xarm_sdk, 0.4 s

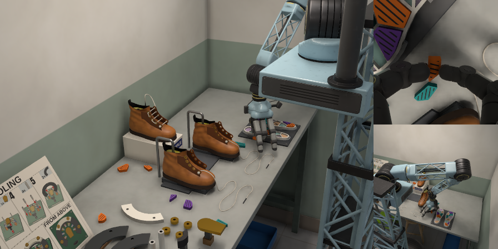R 358 -198 40, -3 3 -100, -72 70 4, 11, tips 0 -20 158, 30 104 171, 0 14 160, -30 105 171. Camera -323 1329 945, 51 -74 -45, -83 -55 -3
arm.set_servo_cartesian([358.3, -197.9, 39.7, 177.5, -0.2, -134.2])
arm.set_gripper_position(62)
arm.move_thumb(0.0, -20.0, 157.6)
arm.move_index(30.3, 104.3, 171.3)
arm.move_middle(0.0, 14.4, 159.8)
arm.move_ring(-30.3, 104.5, 171.2)

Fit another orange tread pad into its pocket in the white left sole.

arm.set_servo_cartesian([408.7, -283.1, 51.9, 177.4, -0.2, -156.1])
arm.set_gripper_position(43)
arm.move_thumb(0.0, -19.2, 157.6)
arm.move_index(30.3, 110.2, 168.4)
arm.move_middle(0.0, 11.5, 158.5)
arm.move_ring(-30.3, 111.1, 167.6)
